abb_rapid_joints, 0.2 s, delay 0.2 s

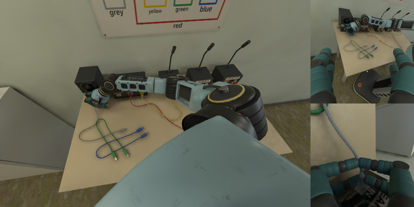R joints 47 28 -58 75 68 -45 -18, 612 -53 29, 42 56 -71, 49 51 70, 0, tips 18 -11 106, 19 -1 106, -19 9 108, -19 -10 108. L joints 88 119 -71 126 -26 73 -132, 324 297 361, 31 -81 -49, -81 -49 31, 112, tips 19 66 131, 19 -66 131, -19 -66 131, -19 66 131. Torso joints 651. Base. Head -45 56. Camera 100 -47 579, 39 -40 -83, -71 -71 0
T_ROB_R: MoveAbsJ [46.8,28.3,-58.3,75.4,68.2,-44.6,-17.7], vmax, fine, tool0;
T_ROB_R: g_MoveTo 0.0;
T_ROB_R: Set_thumb [18.5,-10.7,105.5];
T_ROB_R: Set_index [18.6,-0.7,106.1];
T_ROB_R: Set_middle [-18.6,9.2,107.9];
T_ROB_R: Set_ring [-18.6,-10.3,108.1];
T_ROB_L: MoveAbsJ [88.3,118.9,-70.6,125.6,-26.1,73.1,-131.9], vmax, fine, tool0;
T_ROB_L: g_MoveTo 111.7;
T_ROB_L: Set_thumb [18.6,66.1,131.0];
T_ROB_L: Set_index [18.6,-66.2,131.0];
T_ROB_L: Set_middle [-18.6,-66.2,131.0];
T_ROB_L: Set_ring [-18.6,66.2,131.0];
Set_torso [650.7];
Set_base [0.0,0.0,0.0];
Set_head [-45.1,56.0];

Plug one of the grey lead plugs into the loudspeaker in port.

T_ROB_R: MoveAbsJ [47.3,27.8,-57.8,73.1,69.9,-44.7,-20.3], vmax, fine, tool0;
T_ROB_R: Set_thumb [18.4,-0.3,97.6];
T_ROB_R: Set_index [18.6,-16.7,90.1];
T_ROB_R: Set_middle [-18.6,-10.4,89.4];
T_ROB_R: Set_ring [-18.6,9.8,89.7];
T_ROB_L: MoveAbsJ [88.2,118.5,-70.4,125.6,-26.3,72.8,-131.6], vmax, fine, tool0;
Set_base [0.2,-0.1,0.0];
